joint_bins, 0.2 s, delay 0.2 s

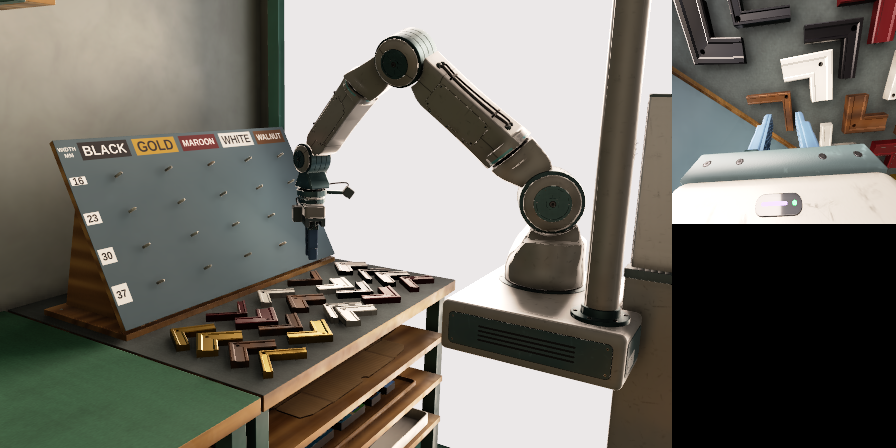R joints -21 43 -26 97 24 46 -62, 600 21 78, 0 0 -100, -71 70 0, 32. Torso joints 510. Camera -277 1203 449, 55 -81 -20, -82 -57 1

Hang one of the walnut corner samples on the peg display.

127 130 129 128 129 126 129 74 128
